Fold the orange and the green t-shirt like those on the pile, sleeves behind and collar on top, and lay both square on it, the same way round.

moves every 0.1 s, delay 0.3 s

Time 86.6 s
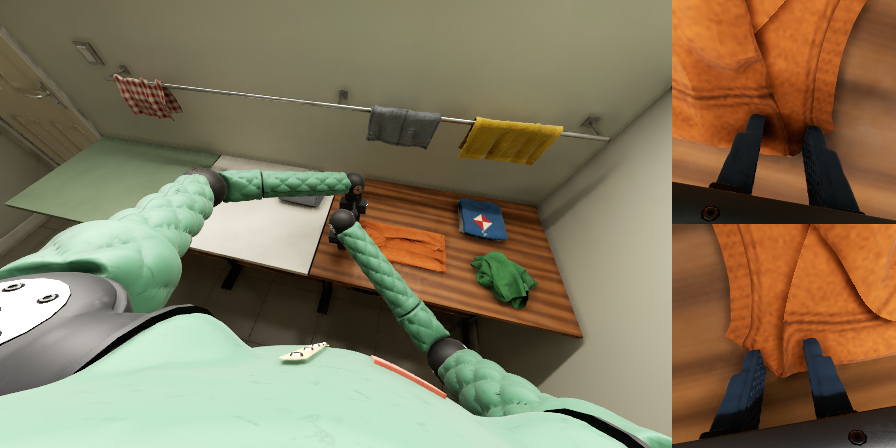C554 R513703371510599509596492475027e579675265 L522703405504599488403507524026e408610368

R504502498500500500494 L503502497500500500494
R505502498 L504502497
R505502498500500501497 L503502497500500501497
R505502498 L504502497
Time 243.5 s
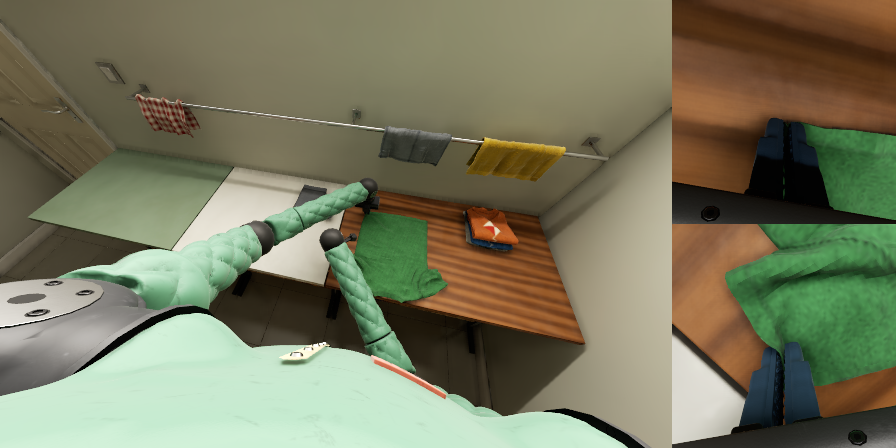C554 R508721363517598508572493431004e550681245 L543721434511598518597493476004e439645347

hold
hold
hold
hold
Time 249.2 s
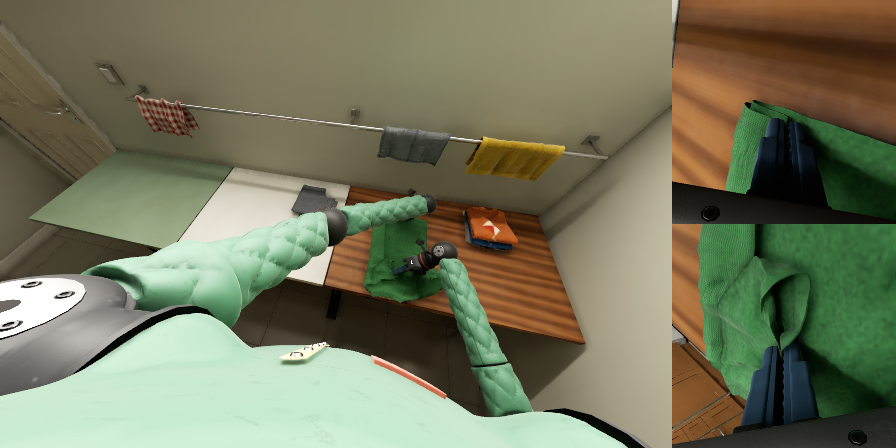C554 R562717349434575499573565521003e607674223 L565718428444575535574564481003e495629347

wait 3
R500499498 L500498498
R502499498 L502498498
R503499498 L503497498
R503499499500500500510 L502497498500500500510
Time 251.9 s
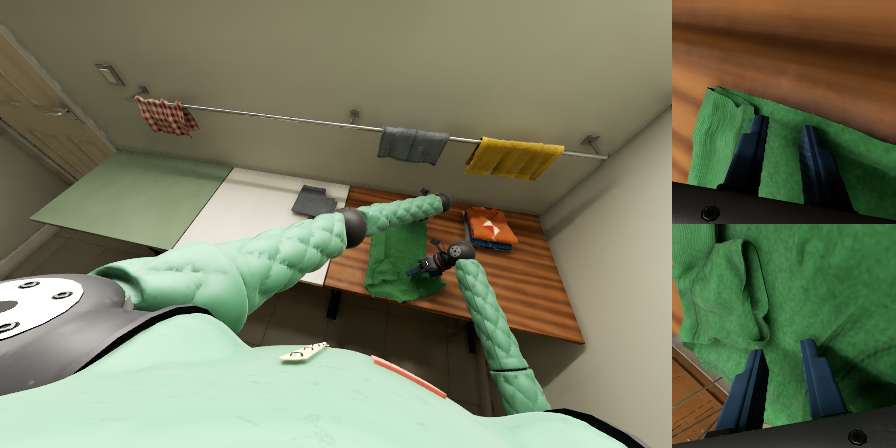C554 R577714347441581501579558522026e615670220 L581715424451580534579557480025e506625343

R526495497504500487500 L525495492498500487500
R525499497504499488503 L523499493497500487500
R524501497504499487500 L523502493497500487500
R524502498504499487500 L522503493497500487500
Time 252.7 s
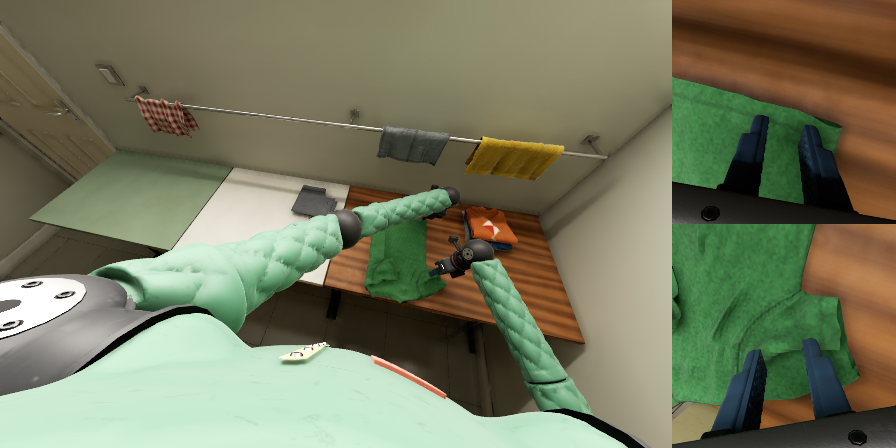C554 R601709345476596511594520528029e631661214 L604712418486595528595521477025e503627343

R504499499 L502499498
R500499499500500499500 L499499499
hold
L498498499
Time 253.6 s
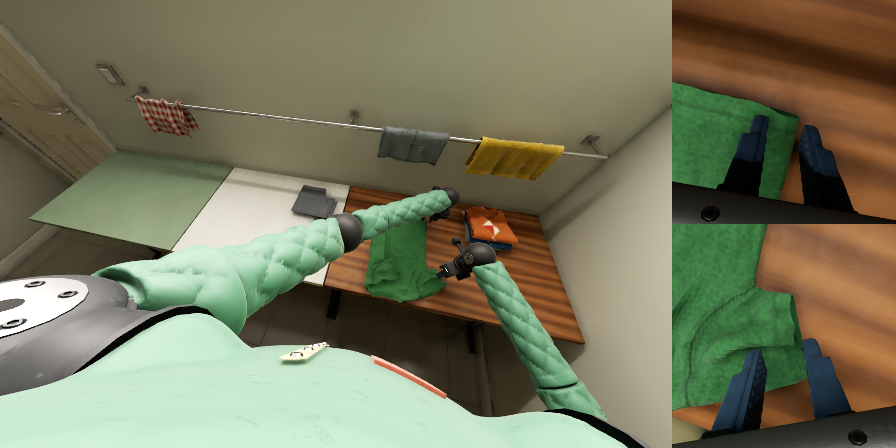C554 R608711345488598514595507531029e635659212 L611714417499597525597507475025e504629341

R500515496 L498509498
R500514497 L499508498
R500512497 L498506499
R500507497 L498503499
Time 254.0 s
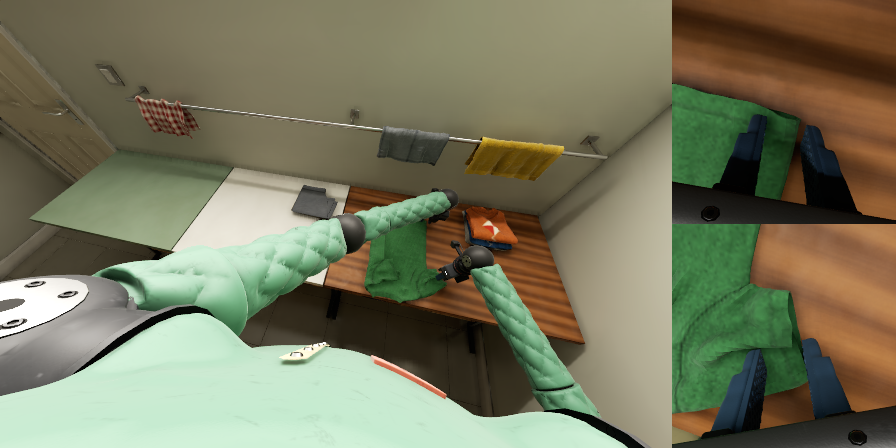C554 R608716344488598514595507531029e633660211 L611718417499597524597507476028e506628340

R499503498
R499500499501499500494 L498500498499500500495
R498500499 L497500499
R497500498500500500490 L496500499500500500491
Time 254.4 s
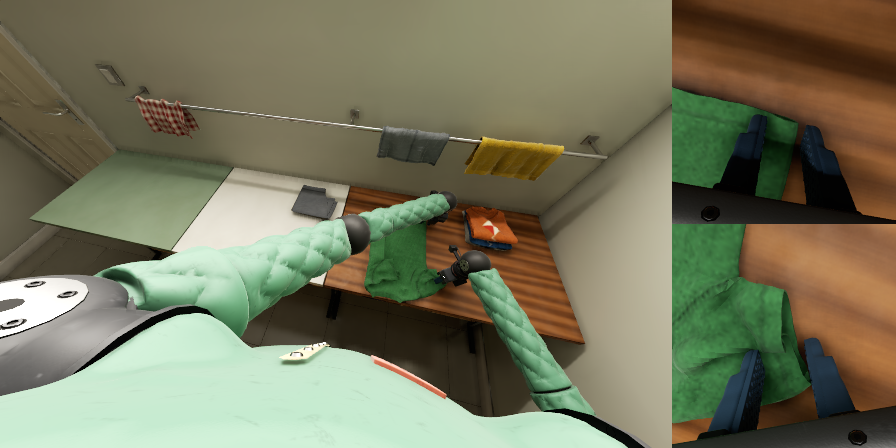C554 R609721343488598514595507532032e632660210 L611721417499597524597507476027e509628339

R495500498 L495499499
R495500498499500500493 L494499499500500500494
R495500498 L494499499
R495500498500500500495 L495500500500500500497
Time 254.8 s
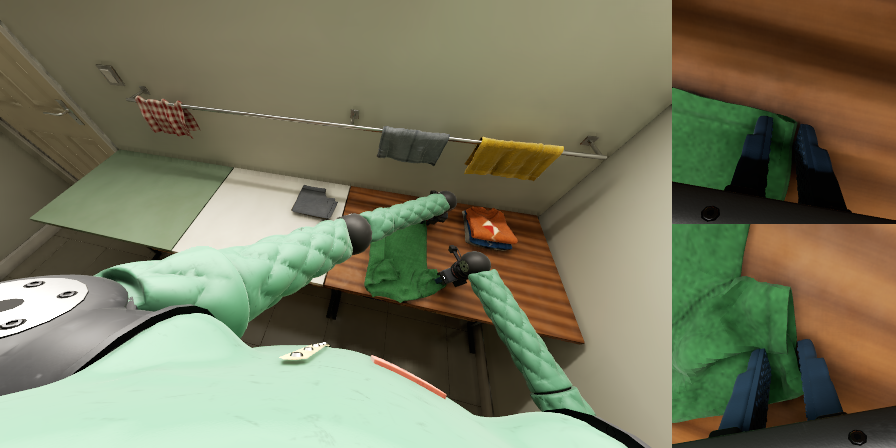C554 R609721343488598515594507532022e633660210 L611721417499597523597507476019e510627339

R495500498 L495500500
R496500498500500500497 L495500499500500500497
R496500498 L494500500
R496500498 L495500500500500500504
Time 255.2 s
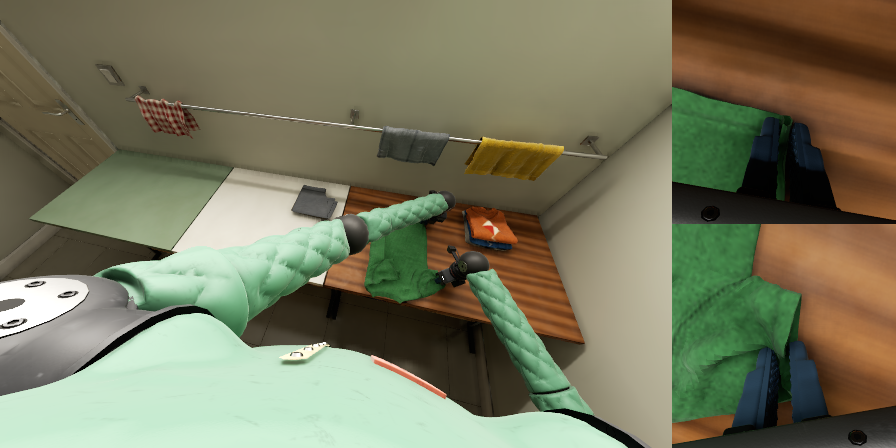C554 R607721342488598514594507532010e632660210 L610721417499597523597507476010e508628339

hold
hold
L497500499500500499495
R498500499
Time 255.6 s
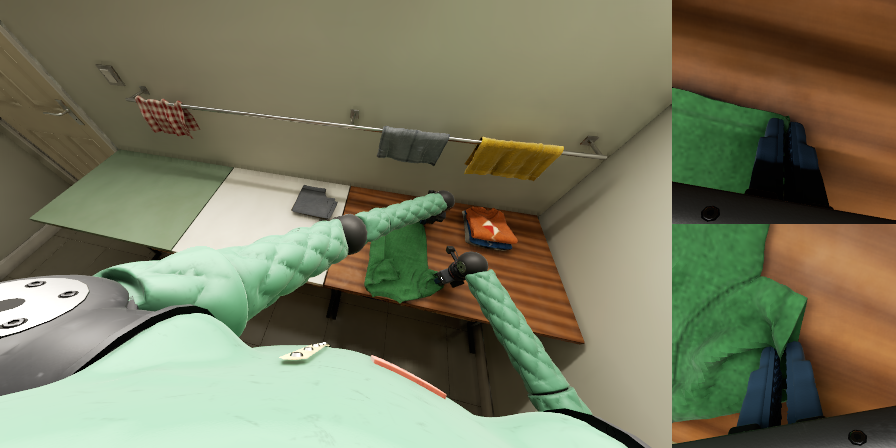C554 R606721342487598514594507532006e632660209 L609721418498597523597507476004e507629340

hold
hold
hold
hold
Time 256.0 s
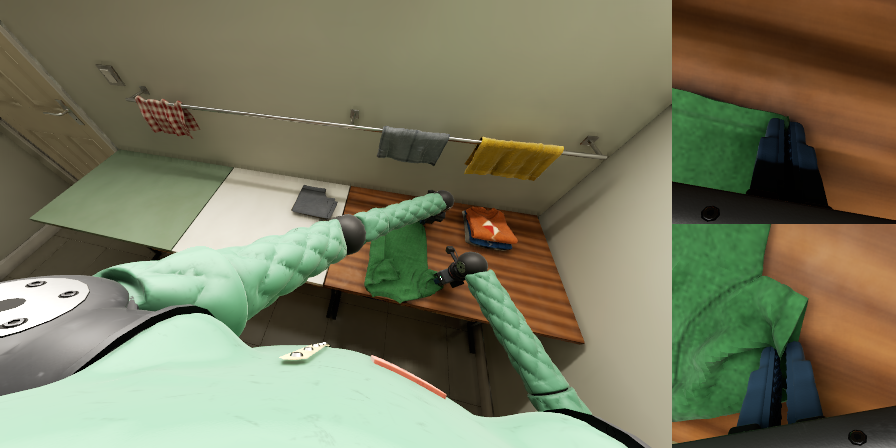C554 R606721342487598514594507532006e632661209 L608721418499597523597507476003e506629340

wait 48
R498495499501502498500 L497498498500500499500
R498490499501504496500 L497496499499500497500
R496486500502506496495 L497494499499500495500e497499504
R494483501502506495500 L496492499499500494500
R492482501502507494500 L495491500499500494500
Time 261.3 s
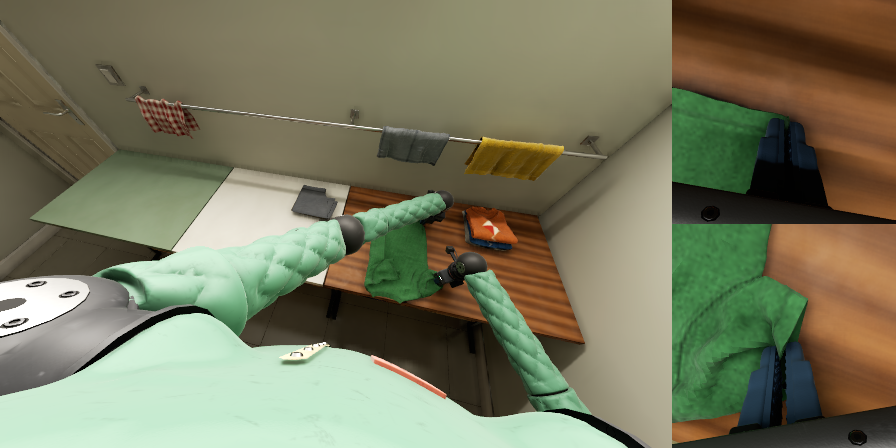C554 R605720342489598515595506530006e631661209 L608721418500597523597506476003e505630340

R489481501502508494500 L494490500498500494500
R486481502502508494500 L493490500498500493500
R484480503502508494500 L491491501498500493500
R480480504502509493500 L490491501498500493500
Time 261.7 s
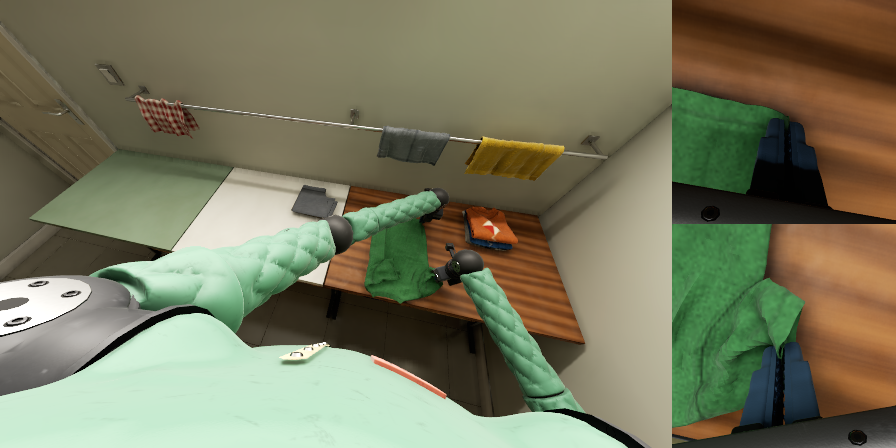C554 R603713342499598518598498521004e630662208 L607718418508597521597498476003e498633342

R476482505502509493500 L489490502498500492500
R473483506502510492500 L487491502498500492500
R471485506503510492500 L486492502498500492500
R468487506503510492500 L485492503498500491500
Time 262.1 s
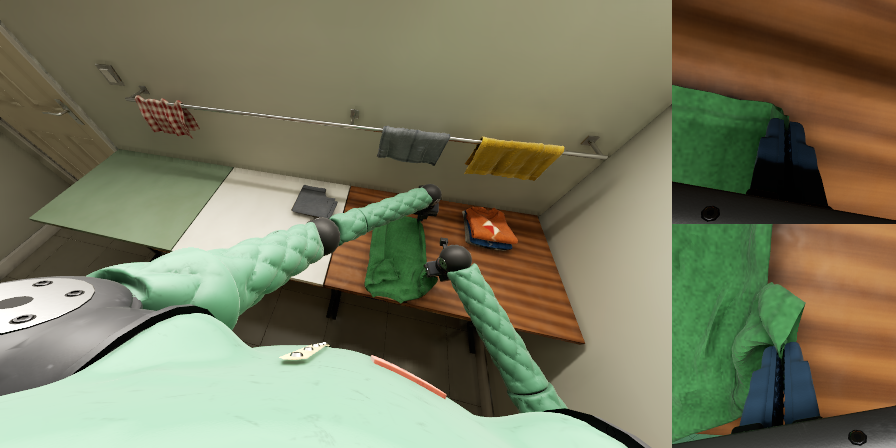C554 R596705344510597520599488508004e624665211 L604714419518597518596487476003e488637343

R467489506503510492500 L484493502498500491500
R467492507502510492500 L483495503498500492500
R467496507502510493500 L484496503498500492500
R468499507503510493500 L485498503498500491500
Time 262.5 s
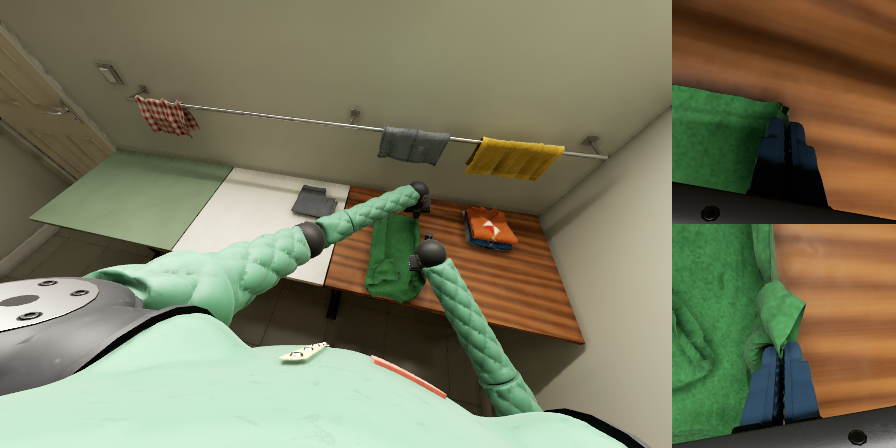C554 R584700347524595521597477493004e614671218 L598712420529594515594474477003e478642343

R470502506503510492500 L486499502498501491500
R472505505503510492500 L486500502498500492500e488503500
R475507505502509493500 L489501501498500492500e490503499
R479509504502509493500 L490502502498500493500
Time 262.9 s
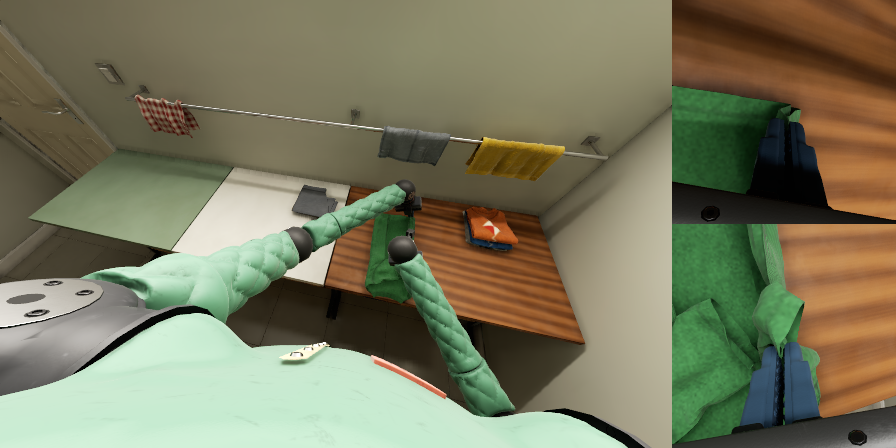C554 R570699350538590520592467477004e601676225 L592711421541590512590462478003e468647341

R482511503502509493500 L491503501498500493500
R485513502503508494500 L492503501498500493500
R488513502503507494500 L493503500498500493500
R491513501502507495500 L496503500499500494500
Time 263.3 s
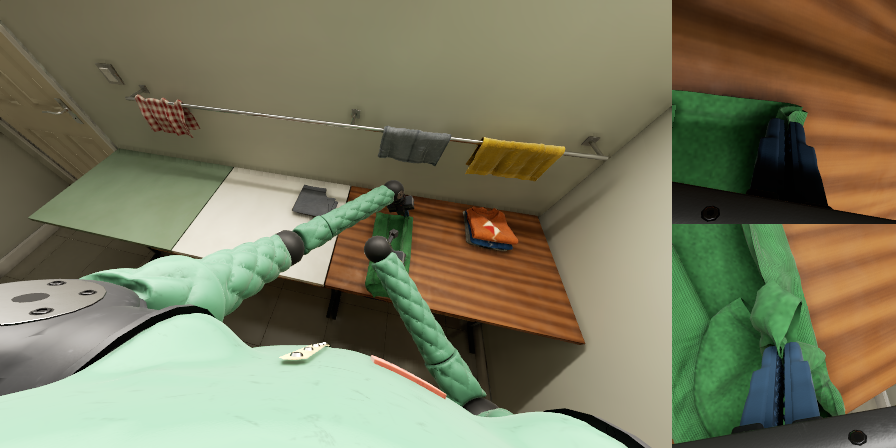C554 R561703352550585516583458464004e590679232 L588712422550586509585452479003e462649340

R494512500501507495500 L497503500499500495500
R497511500501506496500 L498503499499500495500
R498510499502505496500e484502503 L499503499499500496500
R499505499e487502501
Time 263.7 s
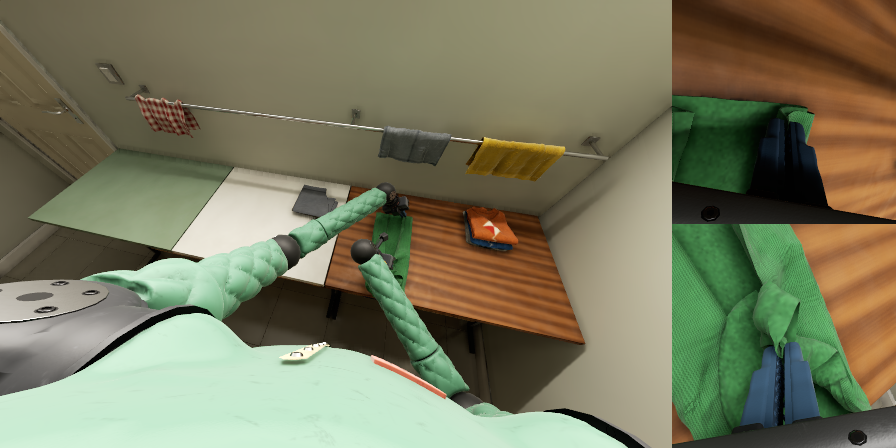C554 R557709353559580513575453454004e582681234 L586714423558581507580444480003e459652337

L500498499500500499500
hold
hold
hold
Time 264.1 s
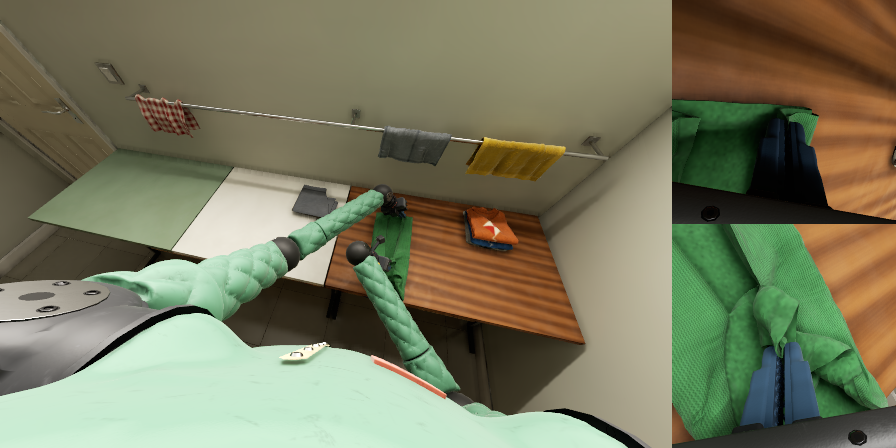C554 R556712354563577511570450449004e576681234 L586716423562578506578440481003e458653336

hold
L500498499
R501499499 L501498499
hold
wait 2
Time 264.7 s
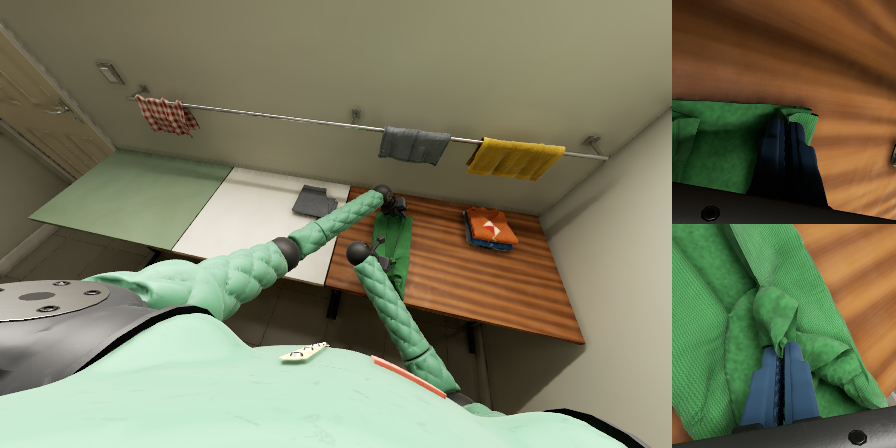C554 R556712354563577511570450449004e576681234 L586716423562578506578440481003e458653336

R500493499499498502500 L499496499500500502500
R501488499499496504500 L500494499501500504500
R503486499499494505500 L501493499502500505500
R506486498499493505500 L502493498502500506500
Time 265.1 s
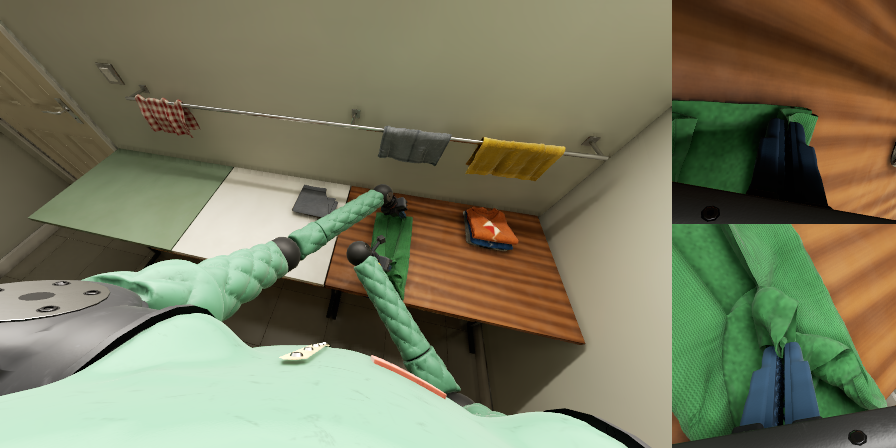C554 R556712353562577511570450449004e577681234 L586716423562578506578440481003e459653336

R511485497498492506500 L504492498501500507500
R515485496498491507500 L506492497501500508500
R519485495498491507500 L508492497502500508500
R523486494498490508500 L509492497502500508500
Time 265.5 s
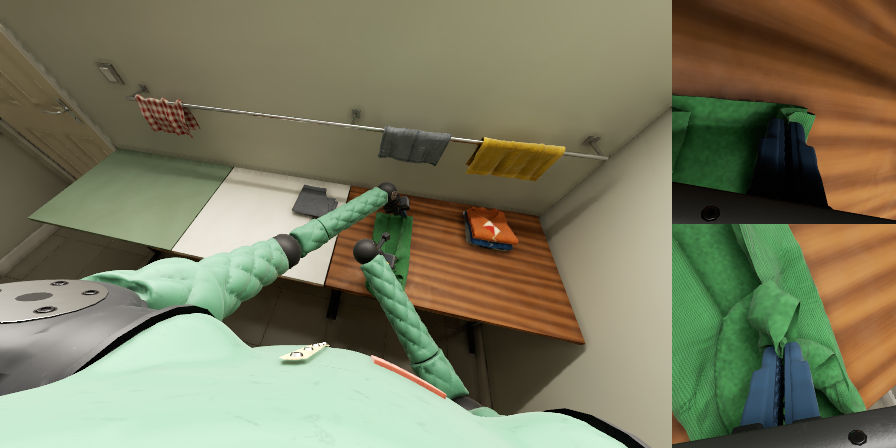C554 R558707353555582515579455457004e581681232 L587713423555583508582447479003e459652338

R527489492498490508500 L511493496502500509500
R532492491498490508500e535491487 L513494496503500510500
R535496491498489509500 L513496496503500510500
R538499492498488509500 L515497496502500510500
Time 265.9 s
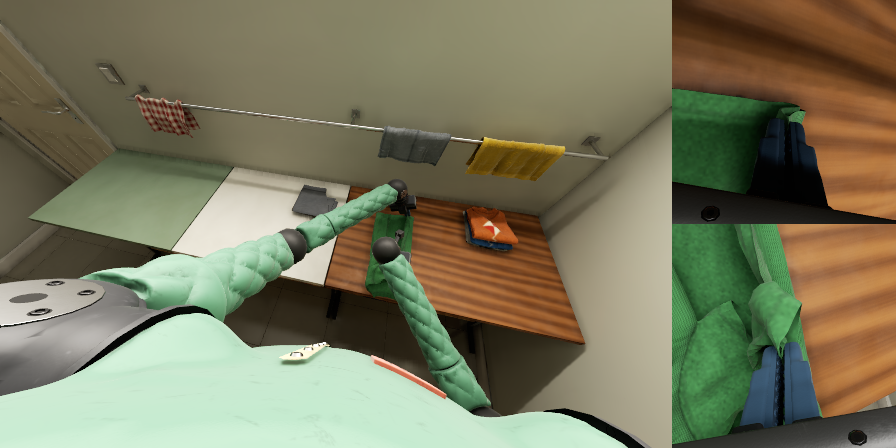C554 R567701351543588519589464471004e590679227 L590711422545589510588458478003e464648341

R537503491498489509500 L515499495502500509500
R537506491498489509500 L514500495503500509500
R535509491498489508500 L512501496503500510500
R532511491498489508500 L512502495502500509500
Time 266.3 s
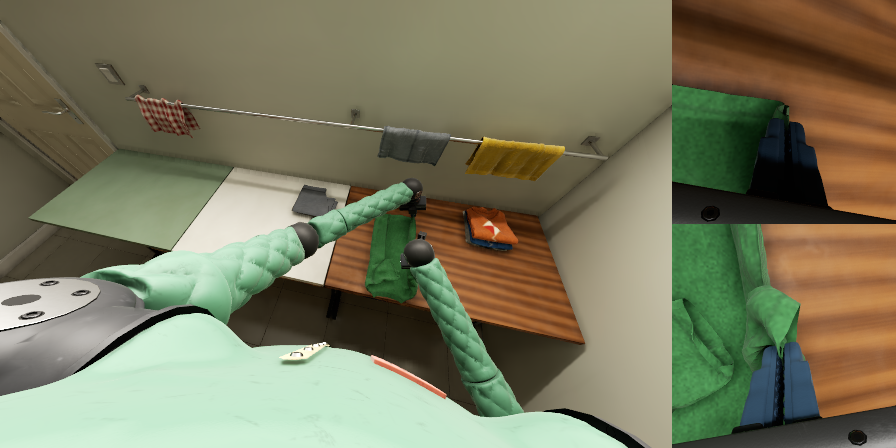C554 R583700347527594523596475487004e605675219 L597710421531594513593472477003e473643343

R528514493498489508500 L511503496502500509500
R524515494498490508500 L509505497502500509500
R520516495498491508500 L507505497502500508500
R515516496499491507500 L504504498502500507500
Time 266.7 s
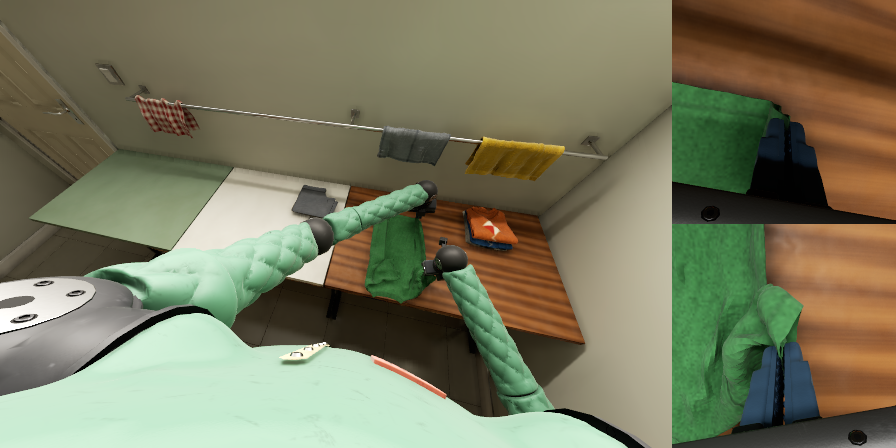C554 R597705344511597523599488504004e618668210 L602712419518597517596486476003e484638344

R510515496499492506500 L503504498502500507500
R506514497498492506500 L502504498502500507500
R504512498498493505500 L500503499501500506500
R502510499499494504500 L499502499501500504500
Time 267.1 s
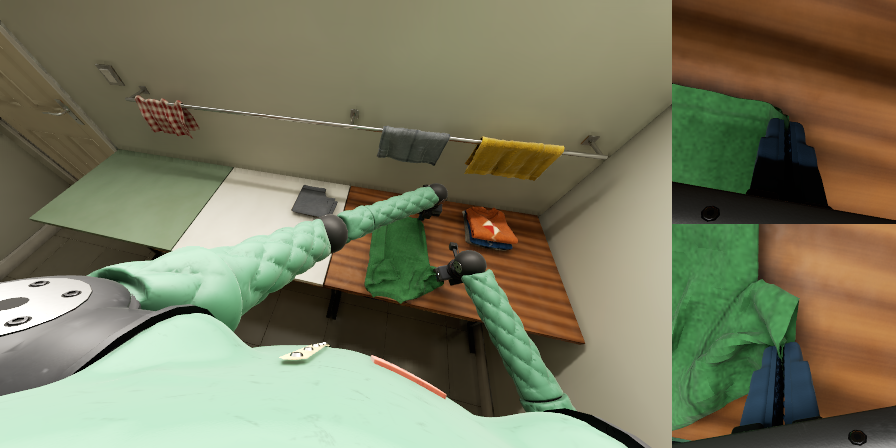C554 R605713342497598521598499518004e626663206 L605715418506598520597498476003e494634343

R500505499 L498500499501500503500
L498499498
R498498499500500500500
hold
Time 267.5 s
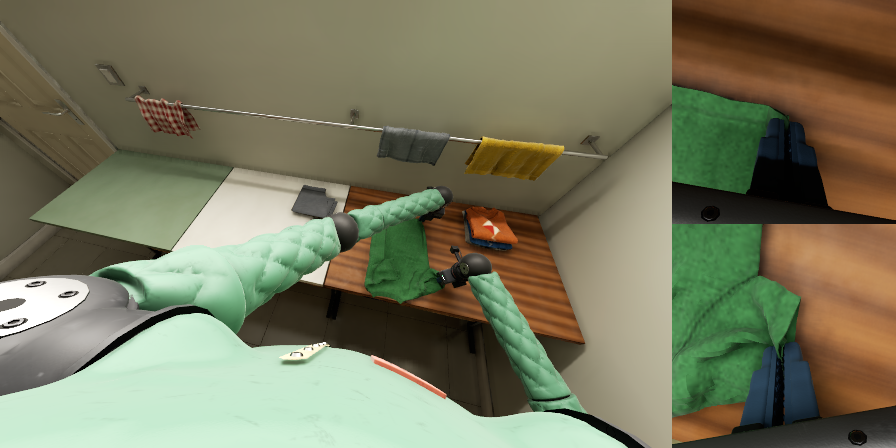C554 R607719342488598518596507527004e629661206 L606717418499598522597507476003e501630342

hold
hold
hold
R498499500
hold
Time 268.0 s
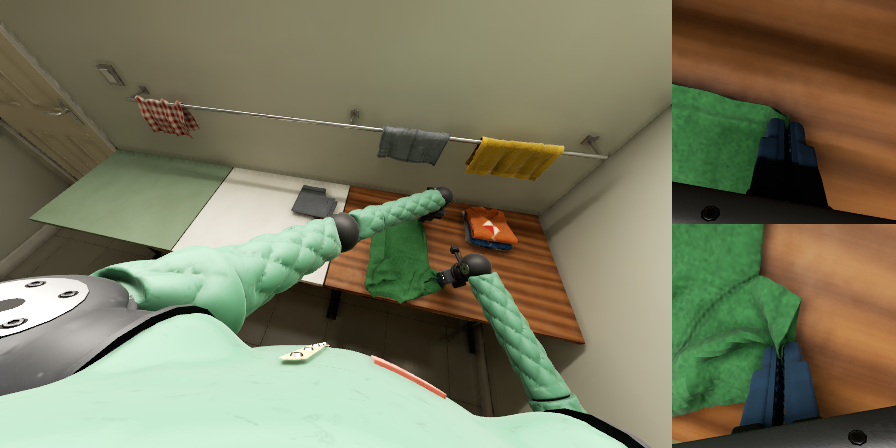C554 R607719342488598518596507527004e630661206 L606717418498598522597507476003e502630342

hold
hold
R497495499501501497500 L498497499500500499500
R495491499502502494500 L499497499500500498500
R492487500503504490500 L498497499500500497500
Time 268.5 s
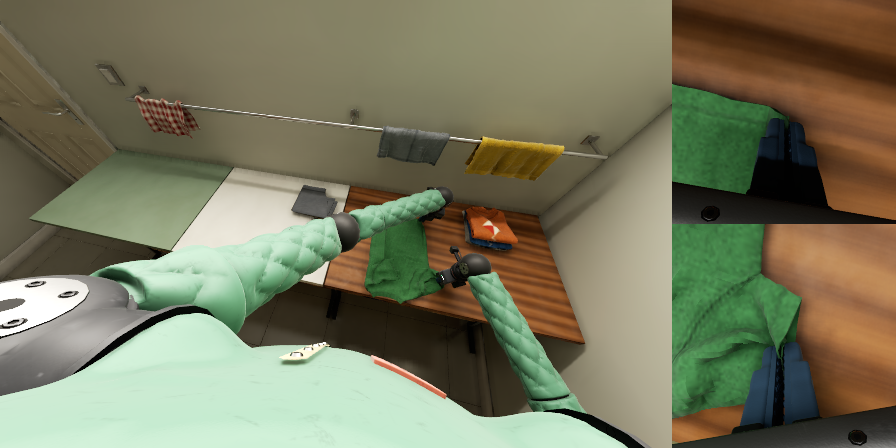C554 R607719342488598518596507527004e629662206 L606717418498598522597507476003e502630342

R489483501505506487500 L498497499499500497500
R488483502505507485500 L498497499499500496500
R487485502505508486500 L499496499499500496500
R485489503505509487500 L498497500499500496500
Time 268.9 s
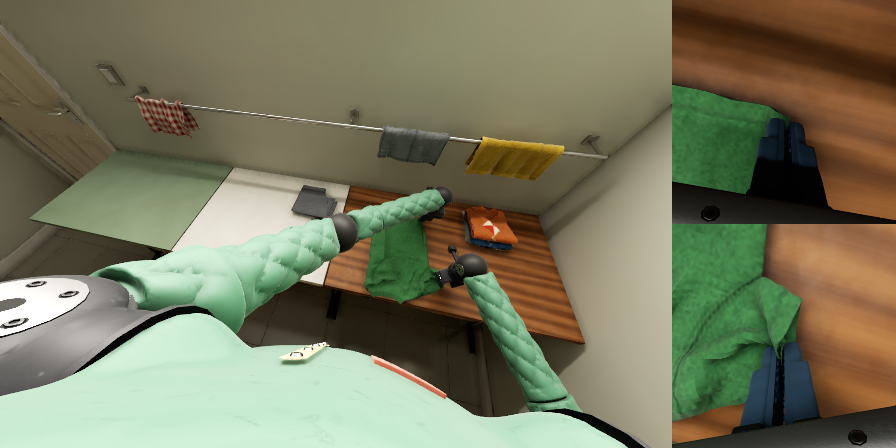C554 R605716342497598521597498524004e628662206 L606717418500598522597505476003e500631342

R482491503505510488500 L499496500499500495500e501497503
R479492504506512488500 L498497499499500494500
R477494504506512489500 L497497499499500494500
R476495505504512490500 L496497499498500493500
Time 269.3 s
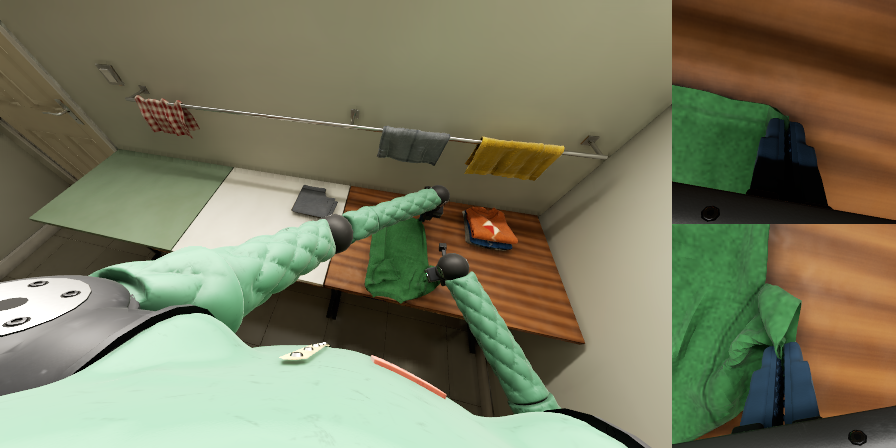C554 R600710343519594527597477511004e622666206 L606716418506598520597499476003e497633342

R475496505503512491500 L497496499498500493500
R476498504503512493500 L495496500498500492500
R476499504502511494500 L495494500498500491500
R476498504502511495500 L493493501498500490500
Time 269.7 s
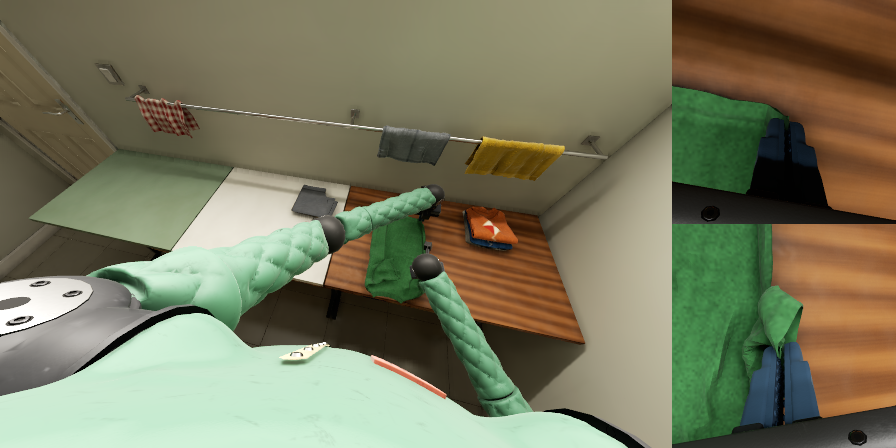C554 R591708345539587529592462492004e609673211 L606716418515597518597490476003e492635343

R475499505502511496500 L492493501498500490500
R474500505502511496500 L490493501498500489500
R477500504502510496500 L489494501498500489500
R478500504502508497500 L489495501497500490500
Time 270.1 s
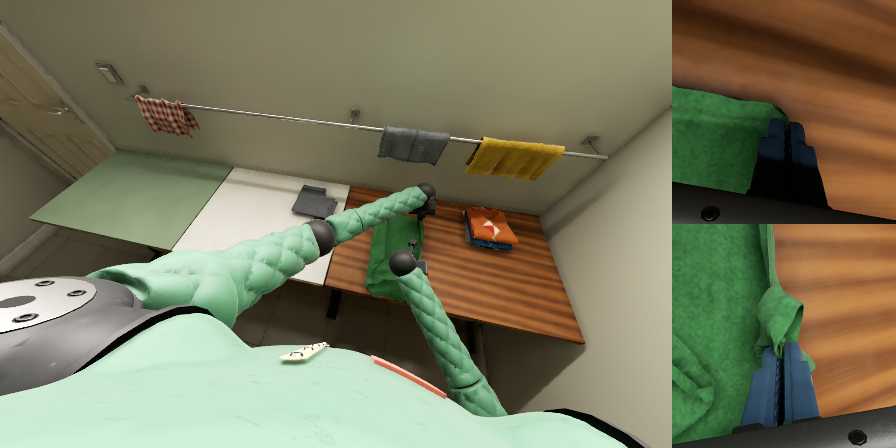C554 R581707347551582524585454476004e596678217 L604714419527595515595477477003e484640343

R480501504501507498500 L490496502498500491500
R481501503501506499500 L489498502498500492500
R482502503501505499500e484502514 L487499502498500492500
R481503503501505499500e485501514 L486501502498500492500
